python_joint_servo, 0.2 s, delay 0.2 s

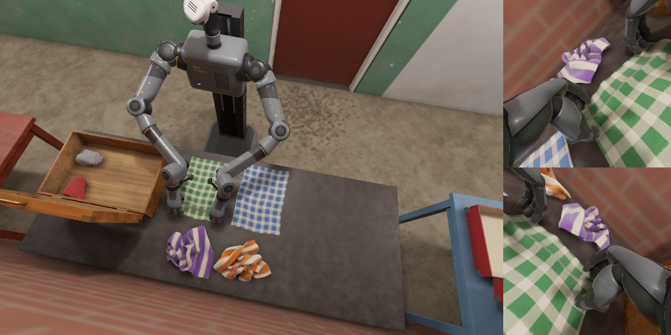R joints 61 32 -78 74 38 -49 63, 698 -42 783, 0 1 -100, 98 17 0, 49, tips 17 14 123, 27 80 125, 6 79 125, -15 78 121. L joints 50 43 -64 81 38 -49 49, 694 151 784, 0 0 -100, -99 17 0, 49, tips 16 -15 124, 27 -82 125, 6 -79 125, -15 -78 121. Torso joints 618. Base. Camera 918 348 1999, -39 -6 -92, -22 97 3
right.servo_j([1.069, 0.567, -1.356, 1.299, 0.664, -0.855, 1.095])
right.gripper.move(0.049)
right.move_thumb(0.017, 0.014, 0.123)
right.move_index(0.027, 0.080, 0.125)
right.move_middle(0.006, 0.079, 0.125)
right.move_ring(-0.015, 0.078, 0.121)
left.servo_j([0.865, 0.755, -1.115, 1.422, 0.666, -0.862, 0.859])
left.gripper.move(0.049)
left.move_thumb(0.016, -0.015, 0.124)
left.move_index(0.027, -0.082, 0.125)
left.move_middle(0.006, -0.079, 0.125)
left.move_ring(-0.015, -0.078, 0.121)
torso.move(0.618)
base.move(0.000, 0.000, 0.000)

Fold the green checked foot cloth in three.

right.servo_j([1.069, 0.585, -1.350, 1.335, 0.662, -0.874, 1.102])
right.gripper.move(0.046)
right.move_thumb(0.017, 0.016, 0.123)
right.move_index(0.027, 0.079, 0.125)
right.move_middle(0.006, 0.077, 0.125)
left.servo_j([0.861, 0.772, -1.107, 1.456, 0.666, -0.880, 0.866])
left.gripper.move(0.046)
left.move_thumb(0.016, -0.015, 0.123)
left.move_index(0.027, -0.078, 0.124)
left.move_middle(0.006, -0.078, 0.125)
